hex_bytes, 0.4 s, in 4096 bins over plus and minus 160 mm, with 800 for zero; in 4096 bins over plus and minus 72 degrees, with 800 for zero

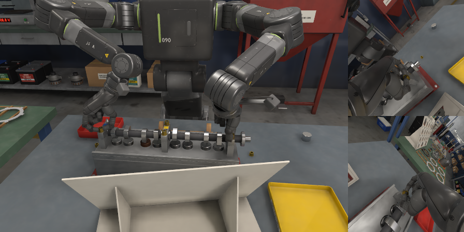R -236 423 645, 0 100 0, -98 0 -20, 2, tips 20 34 107, 18 57 109, 7 45 63, -10 42 56, -22 42 51. L 154 423 596, 1 100 0, -31 0 -95, 2, tips 16 -34 106, 19 -58 109, 6 -45 63, -10 -42 56, -22 -41 51. Base. Camera 582, -1 50 86, 100 2 0

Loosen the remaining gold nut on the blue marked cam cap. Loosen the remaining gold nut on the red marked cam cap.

8118127FE7FE7FC526FFF8008008008008008008008008008008008008008008007FA8147F28027F852CFE6800800800800800800800800800800800800800800800800800800
